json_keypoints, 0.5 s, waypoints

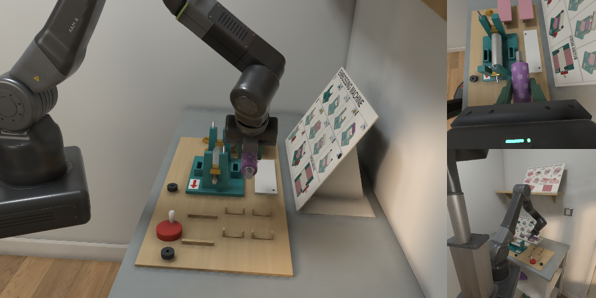R 539 -151 152, 22 48 -85, 91 -41 0, 35. Base. Camera 153 -971 600, 33 84 -44, 94 -35 3
{"arm": {"points": [512.1, -208.8, 253.7, 513.5, -139.4, 152.0, 563.9, -162.3, 152.1]}, "base": [0.0, 0.0, 0.000]}

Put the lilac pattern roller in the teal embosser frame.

{"arm": {"points": [502.4, -94.6, 278.3, 519.7, -32.2, 176.8, 537.9, -40.4, 176.8]}, "base": [0.0, -0.1, 0.000]}
